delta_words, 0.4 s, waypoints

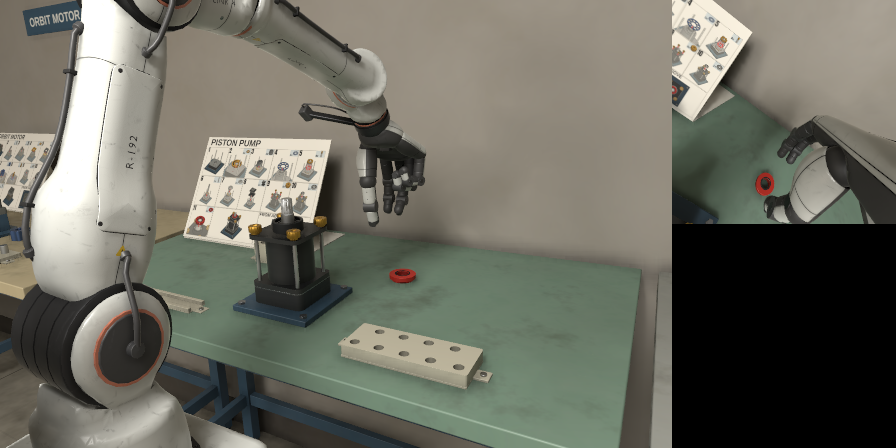R 82 274 1024, 0 100 0, 52 0 86, 68, tips 21 21 177, 34 111 178, 9 111 178, -14 57 94, -30 55 84. Base. Camera 432, -2 28 96, 100 5 0

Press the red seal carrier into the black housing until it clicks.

R right 35 down 77 away 12 tipaway 1 tipright 1t500500500i500500500m500500500r500500500l500500500 B500500500
